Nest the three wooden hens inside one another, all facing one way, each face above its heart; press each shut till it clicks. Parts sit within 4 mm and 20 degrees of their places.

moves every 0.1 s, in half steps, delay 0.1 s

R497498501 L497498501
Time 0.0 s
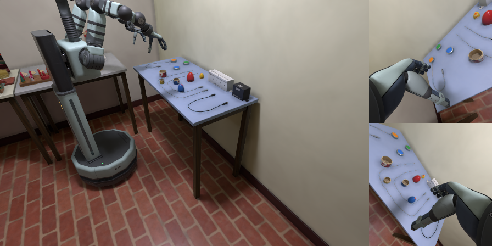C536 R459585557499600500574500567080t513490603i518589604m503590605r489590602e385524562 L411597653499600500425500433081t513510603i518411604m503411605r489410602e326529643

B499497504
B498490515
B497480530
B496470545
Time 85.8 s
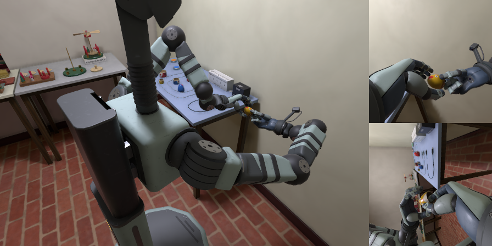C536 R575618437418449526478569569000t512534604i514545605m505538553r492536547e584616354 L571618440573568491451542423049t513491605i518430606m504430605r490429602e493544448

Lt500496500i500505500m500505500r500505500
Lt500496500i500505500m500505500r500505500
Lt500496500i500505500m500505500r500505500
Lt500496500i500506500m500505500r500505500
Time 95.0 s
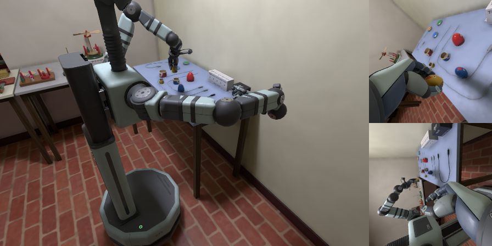C536 R556598456422450538490570571006t513526604i513552606m506537562r492534555e537585385 L483615560500600500534500406028t513482604i517442605m503441605r490448602e440529523

B510555489
B509550490
B507542492
B506535494
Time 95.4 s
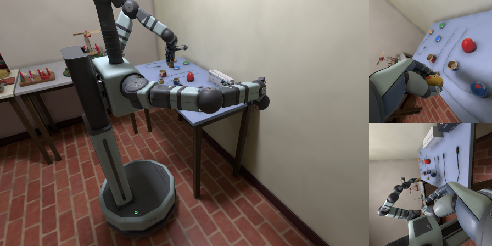C536 R547598473423450541492570571006t513526604i513552606m506537562r492534555e525585404 L477615580500600500531500405028t513482604i517442605m503441605r490448602e432529544

B504527495
B503519496
L499498497 B502511498
hold
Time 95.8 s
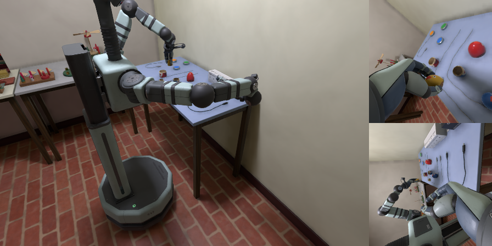C536 R543598481424450542493570571006t513526604i513552606m506537562r492534555e519585413 L474615588500600500530500405028t513482604i517442605m503441605r490448602e428529555

hold
hold
hold
hold
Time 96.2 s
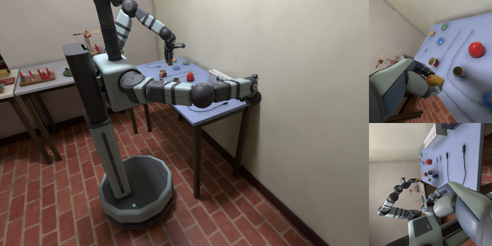C536 R543598481424450541493570571006t513526604i513552606m506537562r492534555e519585414 L474615588500600500530500405028t513482604i517442605m503441605r490448602e428529556

hold
hold
hold
L487512508500490500500
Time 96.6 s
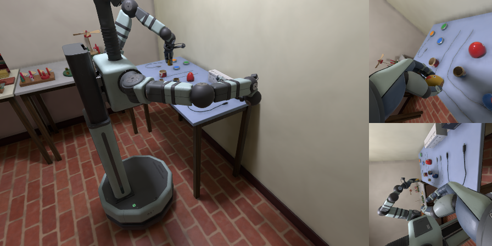C536 R543598481424450541493570571006t513526604i513552606m506537562r492534555e519585414 L474615589500600500530500405028t513482604i517442605m503441605r490448602e428529557

L473528520500480500500
L459546533500470500500
L452556541500464500500
L447564542500460500500
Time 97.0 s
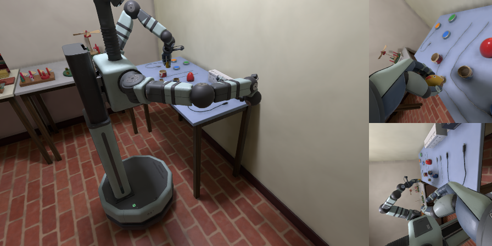C536 R543598481424450541493570571006t513526604i513552606m506537562r492534555e519585414 L469622593500600500545500411028t513482604i517442605m503441605r490448602e430532560

L447564542500460500500
L448564540500460500500t499488498i501507498
L451564539500462500500
L460554532500468500500
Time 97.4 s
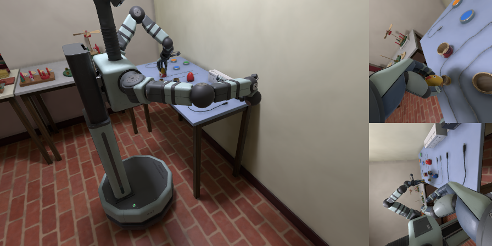C536 R543598481424450542493570571006t513526604i513552606m506537562r492534555e519585414 L458635602500600500569500427028t512482604i517442605m503441605r490448602e433539571

L473540520500474500500
L487520508500486500500
L493506503t502488498
hold
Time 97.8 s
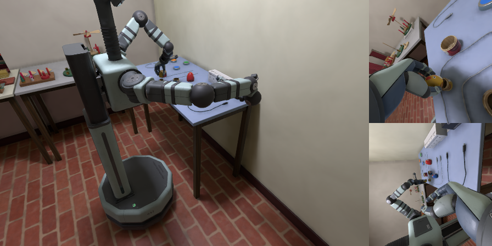C536 R543598481424450542493570571006t513526604i513552606m506537562r492534555e519585414 L454643606500600500579500439027t511482604i518443605m503441605r490448602e435546577

hold
hold
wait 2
L500498500t503488498i499507499
hold
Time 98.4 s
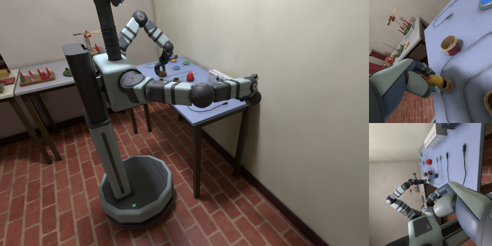C536 R543598481424450541493570571006t513526604i513552606m506537562r492534555e519585414 L454643606500600500579500438028t511482605i518442605m503441605r490448602e435546577

hold
hold
L492508502497500491500
L486516503496500481500
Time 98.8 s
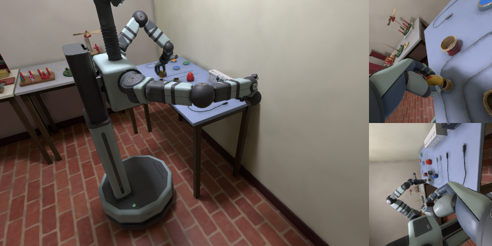C536 R543598481424450541493570571006t513526604i513552606m506537562r492534555e519585414 L454643606500600500579500438028t513482605i517442606m503441605r490448602e435546577

L482518505494502477500
L482518505495502475500
L482516502498500470500
L482514498500500467500t500488497
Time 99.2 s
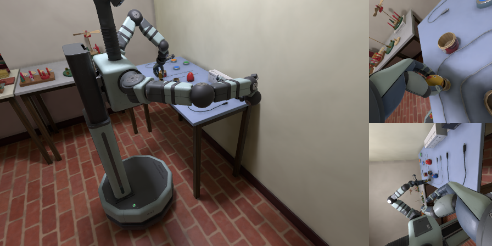C536 R543598481424450541493570571006t513526604i513552606m506537562r492534555e519585414 L452646606514599496577486438028t513482605i517442606m503441605r490448602e425545584

L487512498501500477500
L491512499499500490500
L498508499
L503504499
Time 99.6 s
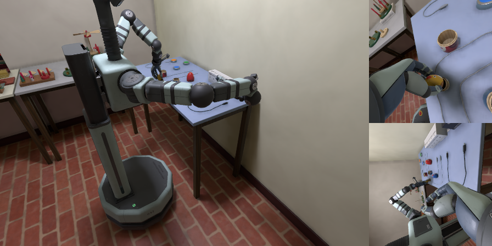C536 R542598481424450541493570571006t513526604i513552606m506537562r492534555e519585414 L450649606531595496574473438027t513482604i517442606m503441605r490448602e414546589

L504502501501500503500
L504500501501500506500
L504500501501500510500
L507502500497500515500
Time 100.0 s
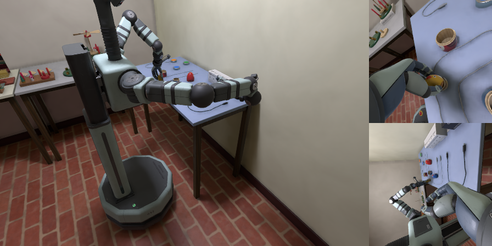C536 R543598481424450541493570571006t513526604i513552606m506537562r492534555e519585414 L451650606529596496574475438027t513482604i517442606m503441605r490448602e417546588

L509504501499500521500
L511504502498500525500
L512504500499500528500
L510506499499500528500
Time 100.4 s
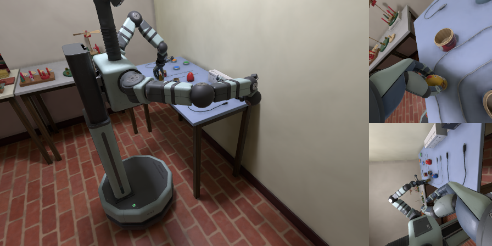C536 R543598481424450541493570571006t513526604i513552606m506537562r492534555e519585414 L452650607515599495577485438027t513482604i517442606m503441605r490448602e427548585

L507506500498500518500
L503508499
hold
L497506501
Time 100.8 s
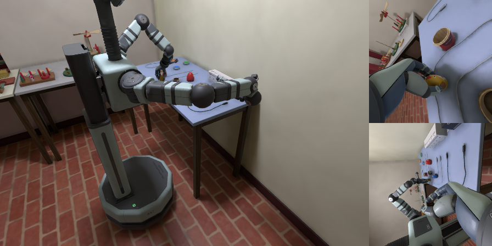C536 R543598481424450541493570571006t513526604i513552606m506537562r492534555e519585414 L454651606501600494579496438027t512482604i517442606m503441605r490448602e436551581

hold
hold
hold
L497508501t502480495i500512497m501506499
L497510501t503471490i500517494m501509497
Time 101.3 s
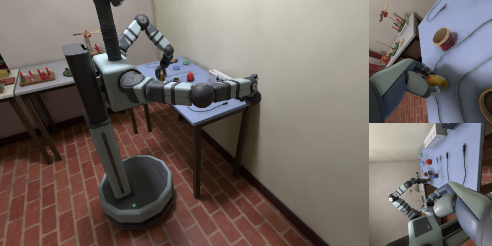C536 R543598481424450541493570571006t513526604i513552606m506537562r492534555e519585414 L454651606501600494579495438027t512482604i517442606m503441605r490448602e436551581

L497514501t503469489i499518494m501510497
L497516501t503469488i499518493m500510497r500501500
Li499518494
L497518501
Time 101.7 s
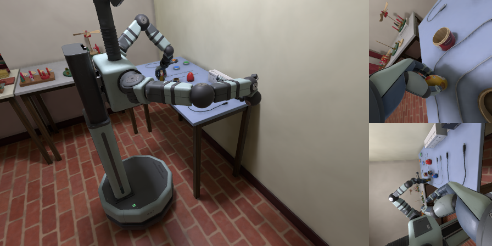C536 R543598481424450541493570571006t513526604i513552606m506537562r492534555e519585414 L454651606501600495579496438026t512481604i517444605m503442605r490448602e436551581

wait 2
L498508499t503471490i500516495
L498496499t502475492i500513496m500508498
L497482501t502479494i499512497m500507498
L496468499t502482495i499510497m500507498
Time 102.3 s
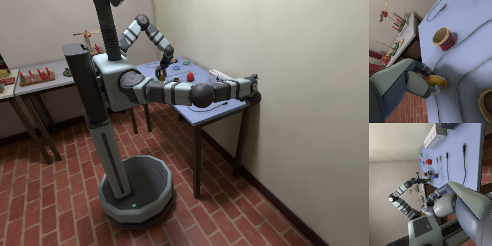C536 R543598481424450541493570571006t513526604i513552606m506537562r492534555e519585414 L454651606501600494579496438026t512481604i518443605m503442605r490449602e436551581

L496472499t502483496
L497488498t502485497i500510498m501506499
Lt501486497i500509498
hold
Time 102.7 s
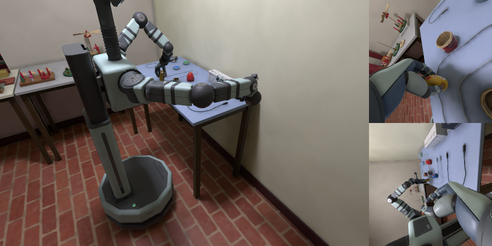C536 R543598481424450541493570571006t513526604i513552606m506537562r492534555e519585414 L454647606502600494579495438027t513482604i518443605m503442605r490449602e434548579

Lt501486497i499508498
hold
Lt501487497m500505498
hold
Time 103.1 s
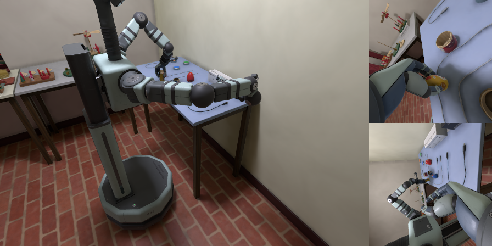C536 R543598481424450541493570571006t513526604i513552606m506537562r492534555e519585414 L454647606502600494579495438027t513482604i518443606m504442606r490449602e434548580

L500490500502506501500
L506472499502514501500
L517462496502526501500
L529460495503534499500e498478477
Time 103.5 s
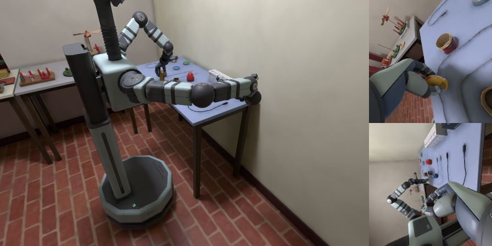C536 R543598481424450541493570571006t513526604i513552606m506537562r492534555e519585414 L455644606501600495576496435027t513482604i518443606m503442605r490449602e434546578

L539466492503540499500
L545474493503540499500
L548480493503540499500
L550486492503540499500
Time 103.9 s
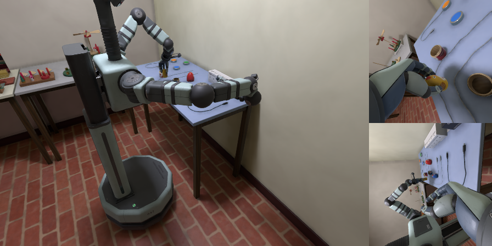C536 R543598481424450541493570571006t513526604i513552606m506537562r492534555e519585414 L463637605500600496556497417027t513482604i518443606m503442605r490449602e433541573

L550490492503542499500
L550494492504540498500
L548500493504540498500
L542506494503540499500
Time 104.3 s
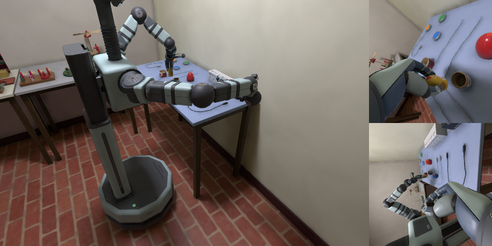C536 R543598481424450541493570571006t513526604i513552606m506537562r492534555e519585414 L474635603499600499529499404027t513482604i518443606m503442605r490449602e436540568

L529508495501546498500
L511504498501554498500
L500500500501560498500
L494500501498566499500
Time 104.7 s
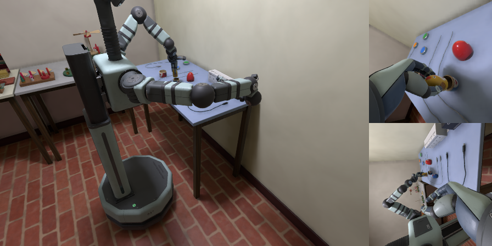C536 R543598481424450541493570571006t513526604i513552606m506537562r492534555e519585414 L481636602499600500495500400027t513482604i518443606m503442605r490449602e434539569

L497500501498568499500
L497498501500568500500e431502551
L497498501501570498500
L496498502501568498500
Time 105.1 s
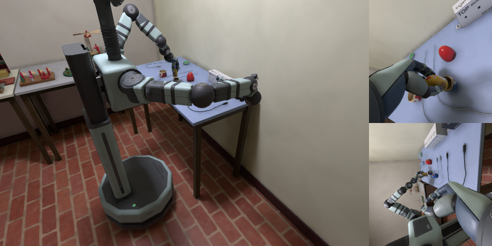C536 R543598481424450541493570571006t513526604i513552606m506537562r492534555e519585414 L480637602499600500449500414027t513482604i518443606m503442605r490449602e421537577

L497498501500562500500
L497498501500548500500
L497498501500530500500
L497500501500514500500
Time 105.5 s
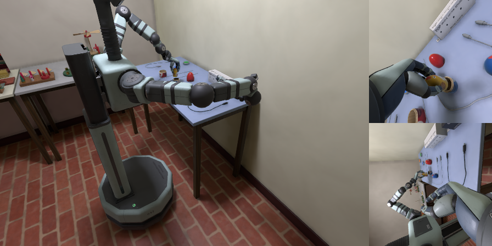C536 R543598482424450541493570571006t513526604i513552606m506537562r492534555e519585414 L480636602500600500418500443027t513482604i518443606m503442605r490449602e408540586

hold
hold
hold
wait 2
L503508502503498502500
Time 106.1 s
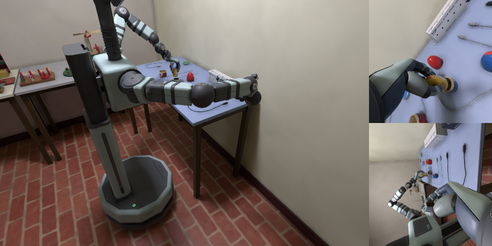C536 R543598481424450541493570571006t513526604i513552606m506537562r492534555e519585414 L480637602500600500415500448027t513482604i518443606m503442605r490449602e406541587

L508518505504496505500
L507524504
L502526501
L497530501
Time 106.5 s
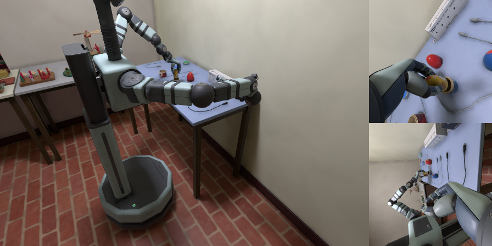C536 R543598481424450541493570571006t513526604i513552606m506537562r492534555e519585414 L482640603497600502416499447027t513482604i518443606m503442605r490449602e411542587

L497534501
L497530501
L497526501
L497516501
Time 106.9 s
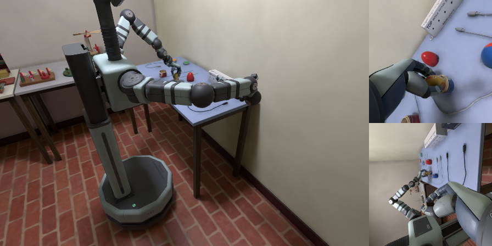C536 R543598481424450541493570571006t513526604i513552606m506537562r492534555e519585414 L482646603497600502416499446027t513482604i518443606m503442605r490449602e414545589

L497508501
hold
hold
L498500499
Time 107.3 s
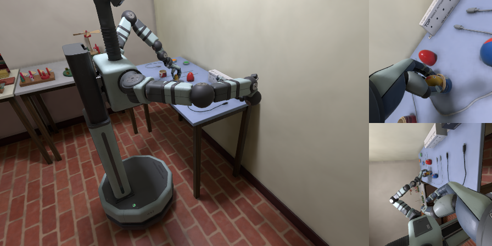C536 R543598481424450541493570571006t513526604i513552606m506537562r492534555e519585414 L482649603498600502416499447027t513482604i518443606m503442605r490449602e415547590

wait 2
L497500501t500491499i500506499
Lt500497500i500502500m500502500
Lt500501500i500499500m500499500
Lr500499500
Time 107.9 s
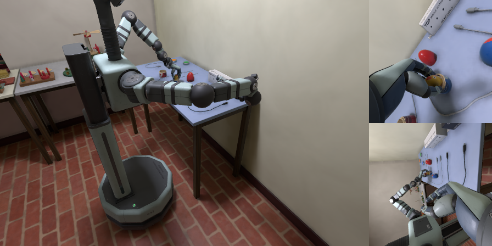C536 R543598481424450541493570571006t513526604i513552606m506537562r492534555e519585414 L482649603498600502415499447029t512484605i518443606m503442606r490449602e415547590

Li500499500m500499500r500498500
Lt500500499i500499500m500499500
L498498499t500503500i500497500m500496500r500496500
L498492499t500506500i500492500m500492500r500491500
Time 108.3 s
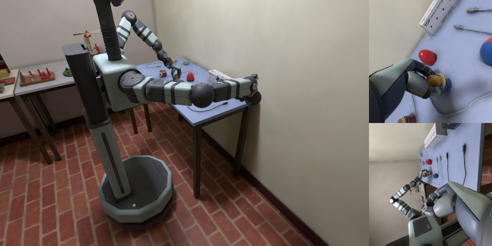C536 R543598481424450541493570571006t513526604i513552606m506537562r492534555e519585414 L482649603498600502416499447031t512484604i518441606m503440606r490447602e415547590

L498480499t500509500i500489499m500490499r500489500
L497470501t500510500i500488500m500490500r500484500
L497464501t500508500i500490500m500491500
L497468501t500504500i500494500r500489500
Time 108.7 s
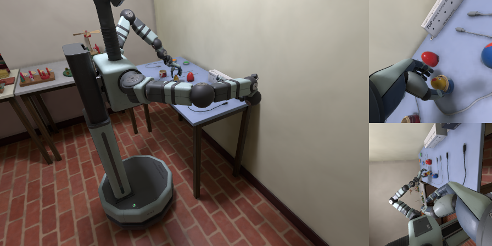C536 R543598481424450541493570571006t513526604i513552606m506537562r492534555e519585414 L482645603498600502416499447052t512494604i518429606m503429605r490432602e414545588

L498478499
hold
hold
hold
hold
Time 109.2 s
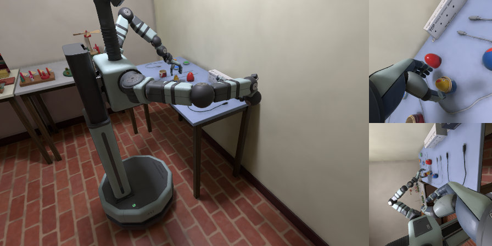C536 R543598481424450541493570571006t513526604i513552606m506537562r492534555e519585414 L482641603498600502416499447059t512496604i518425605m503425605r490425602e412542587

L502494482500490500500t500502500i500499500m500499500r500498500
L508490465500480500500t500503500i500497500m500497500r500497500
L514486452500470500500
L516488446498464499500
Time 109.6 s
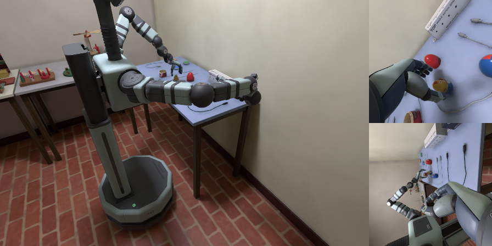C536 R543598482424450541493570571006t513526604i513552606m506537562r492534555e519585414 L483640598498600502421499439063t512498604i518423605m503423605r490422602e415540584

L514490445499462497500
L513490447499460497500
L513492447498460499500
L513496447498460499500
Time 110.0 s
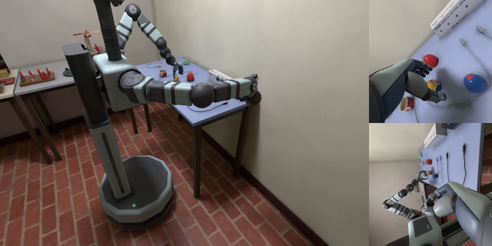C536 R543598481424450541493570571006t513526604i513552606m506537562r492534555e519585414 L486638587498600501441500420065t512499604i518422605m503422605r490422602e427536571

L513504447499460497500
L514510449501462498500
L512522460500466500500
L507528474498474499500
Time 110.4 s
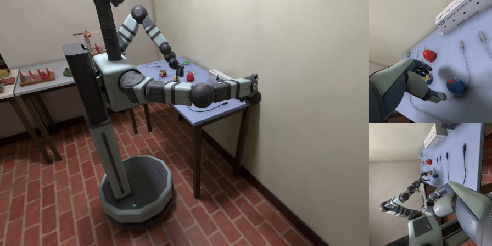C536 R543598481424450541493570571006t513526604i513552606m506537562r492534555e519585414 L490639576499600501465500406065t512499604i518422605m503422605r490422602e439537558

L500520488499484497500
L498506496
hold
hold
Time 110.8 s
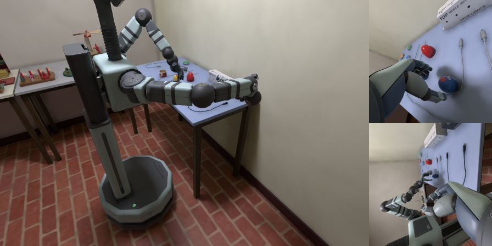C536 R543598481424450541493570571006t513526604i513552606m506537562r492534555e519585414 L491643574500600500475500403065t512499604i518422605m503422605r490422602e445541554

hold
hold
L500514500t500496500i500503500m500503500r500503500
L502528497t500495500i500504500m500505500r500504500
L503542495t500495500i500504500r500504500
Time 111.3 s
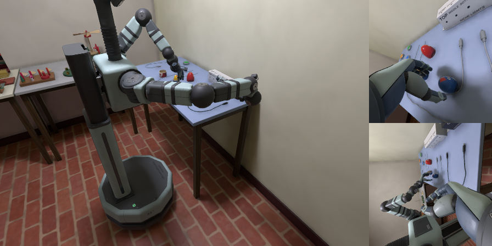C536 R543598481424450541493570571006t513526604i513552606m506537562r492534555e519585414 L491643573500600500474500403064t512499604i518422605m503422605r490422602e445541554

L502546497t500495500i500504500m500505500r500505500
L500544500t500495500i500505500m500505500r500505500
L497534501t500495500m500505500r500505500
L497522501t500496500i500505500m500505500r500505500
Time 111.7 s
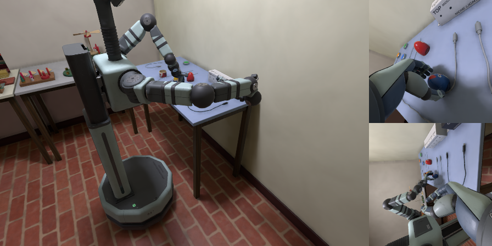C536 R543598481424450541493570571006t513526604i513552606m506537562r492534555e519585414 L492653573500600500474500403052t512492604i518428605m503428605r490428602e451548554

L497512501t500496500i500505500m500505500r500505500
L497504501t500496500i500505500m500505500r500505500
Lt500496500i500505500m500505500r500505500
Lt500501500i500505500m500500499r500505500
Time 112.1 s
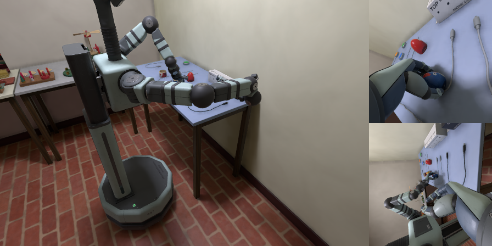C536 R543598481424450541493570571006t513526604i513552606m506537562r492534555e519585414 L492656573500600500474500403042t512488604i518434605m503434606r490434602e453550554

Lt500498500i500501500m500501500r500505500
Lt501491499i500503499m500502499
Lt501484498i500505499m500504499
Lt501484498i500507499m500505499
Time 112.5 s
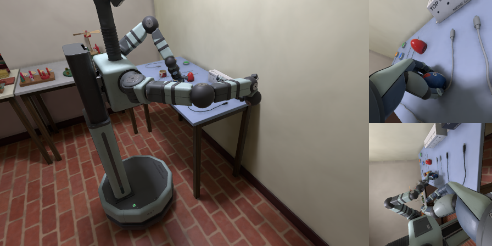C536 R543598481424450541493570571006t513526604i513552606m506537562r492534555e519585414 L492656573500600500474500403040t513488604i518435605m503435605r490440602e453550554

Li499509499m500506499
Lm501507499r500501500
hold
L497496501
L496480502500504500500e489490510
L497462505500508500500
L495448508500518500500
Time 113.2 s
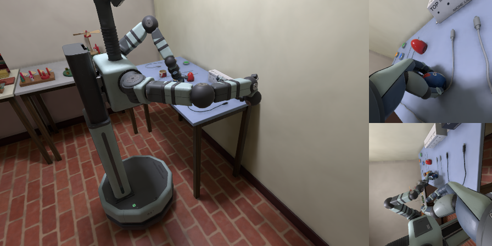C536 R543598481424450541493570571006t513526604i513552606m506537562r492534555e519585414 L491655573500600500473500404039t513487605i518436605m503435605r490441602e452549555

L493444515500526500500
L490446522500530500500
L488450530500532500500
L485456538500532500500
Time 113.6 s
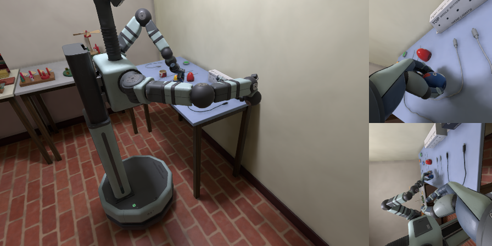C536 R543598481424450541493570571006t513526604i513552606m506537562r492534555e519585414 L491644576500600500458500409039t513487605i518436605m503435605r490441602e442540559

L483462544500532500500
L481470547498534499500
L480476549498534499500
L480484554501534498500
